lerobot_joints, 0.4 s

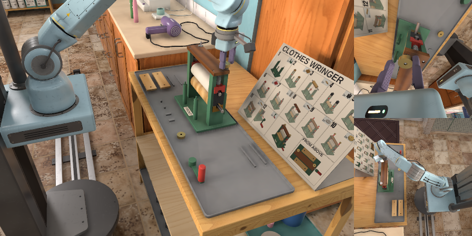R joints -4 46 -51 79 11 85 166, 597 -230 251, 0 0 -100, -86 -51 0, 41. Torso joints 521. Base. Camera 176 -967 644, 28 76 -58, 94 -34 1
{"j1.pos": -4.3, "j2.pos": 46.1, "j3.pos": -50.7, "j4.pos": 78.9, "j5.pos": 11.4, "j6.pos": 85.2, "j7.pos": 166.0, "grip.pos": 57, "t1.pos": 520.9, "forward.pos": 0.0, "left.pos": 0.0, "turn_left.pos": 0.0}

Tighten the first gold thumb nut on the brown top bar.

{"j1.pos": 1.2, "j2.pos": 44.6, "j3.pos": -41.8, "j4.pos": 76.3, "j5.pos": 5.7, "j6.pos": 83.3, "j7.pos": 133.6, "grip.pos": 57, "t1.pos": 521.5, "forward.pos": 0.0, "left.pos": 0.2, "turn_left.pos": 0.0}
